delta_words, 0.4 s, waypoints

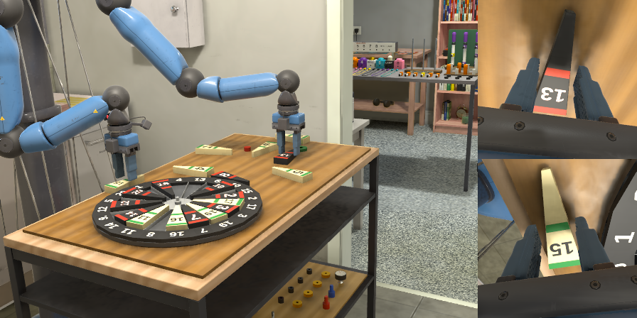R -351 521 1622, 2 100 0, 79 -2 -61, 42. L 137 532 1831, 0 100 0, 86 0 -51, 42. Base. Camera 569, -1 29 96, 100 5 0

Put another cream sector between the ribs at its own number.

R right 1 down 13 tipleft 1 L down 6 tipaway 0 B500500500
